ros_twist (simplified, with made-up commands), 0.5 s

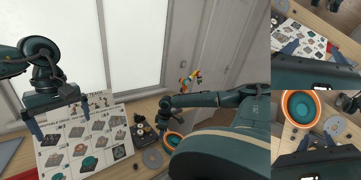R 311 -467 107, 0 0 -100, -45 89 0, 50. L 412 -65 356, 0 0 -100, 0 100 0, 110. Base. Camera 98 -62 575, 68 -62 -40, -67 -74 0

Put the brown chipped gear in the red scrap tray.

right_twist: {linear: {x: 0.179, y: 0.014, z: 0.013}, angular: {x: 0.00, y: -0.01, z: 0.53}}
right_gripper: {position: 0.050}
left_twist: {linear: {x: 0.000, y: 0.000, z: 0.000}, angular: {x: 0.00, y: 0.00, z: 0.00}}
left_gripper: {position: 0.110}
cmd_vel: {linear: {x: 0.000, y: 0.000}, angular: {z: 0.000}}
